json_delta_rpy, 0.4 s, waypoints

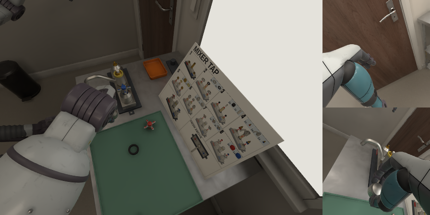R 643 -285 121, 0 0 -100, 29 96 0, 31, tips 21 32 153, 34 82 155, 9 83 155. L 706 475 205, 0 0 -100, -100 0 0, 119, tips 22 14 152, 30 -130 154, 6 -130 154. Base. Camera 691 -611 618, 23 47 -85, 91 -41 2

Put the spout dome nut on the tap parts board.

{"right": {"position": {"x": -22.3, "y": -50.8, "z": -68.9}, "rotation": {"roll": 0.1, "pitch": 0.0, "yaw": -12.6}, "grip": 0.13, "thumb": {"thumb_x": 1.0, "thumb_y": 20.5, "thumb_z": -6.0}, "index": {"index_x": -1.4, "index_y": -9.1, "index_z": -2.3}, "middle": {"middle_x": -0.4, "middle_y": -11.2, "middle_z": -4.1}}, "left": {"position": {"x": -0.1, "y": 0.4, "z": -0.4}, "rotation": {"roll": 0.1, "pitch": 0.1, "yaw": 0.0}}, "base": {"forward": -0.1, "left": 0.0, "turn_left": 0.0}}
